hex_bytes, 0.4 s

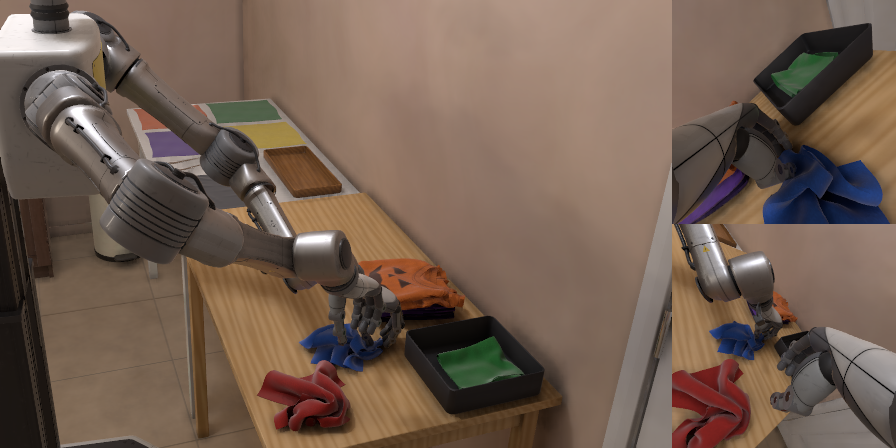R 54 784 1163, 0 100 0, 59 0 81, 35, tips 14 25 134, 25 76 135, 7 77 135, -11 77 131. L 124 950 1373, 0 100 0, -99 0 -17, 19, tips 16 -33 134, 25 -68 135, 6 -69 135, -11 -67 131. Base. Camera 1747, 2 44 90, 100 -4 0

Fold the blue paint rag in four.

7FB802805800800800A938008008008008008008008008008008008008017FC804800800800E7180180B80F80180B80180080E80C800814801800800800
